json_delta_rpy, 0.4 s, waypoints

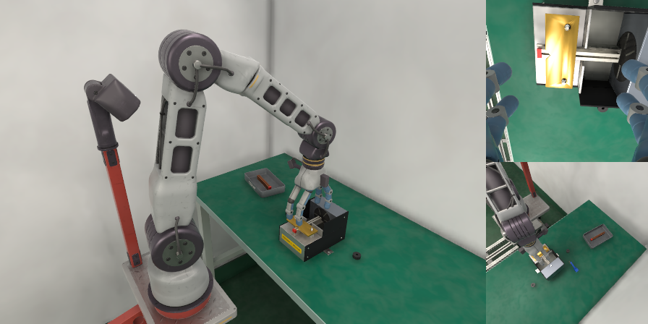R 704 -74 144, -1 0 -100, 100 9 -1, 104, tips 19 -60 147, 18 60 147, -18 61 147, -18 -61 147. Base. Camera 118 -625 715, 48 74 -46, 83 -56 -3

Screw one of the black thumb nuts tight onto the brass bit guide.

{"arm": {"position": {"x": 19.4, "y": -31.0, "z": 8.8}, "rotation": {"roll": -0.4, "pitch": 0.1, "yaw": 12.4}, "grip": 0.63, "thumb": {"thumb_x": 0.0, "thumb_y": 9.7, "thumb_z": -0.7}, "index": {"index_x": 0.0, "index_y": -17.9, "index_z": -0.7}, "middle": {"middle_x": 0.0, "middle_y": -16.8, "middle_z": -0.7}, "ring": {"ring_x": 0.0, "ring_y": 17.6, "ring_z": -0.7}}}
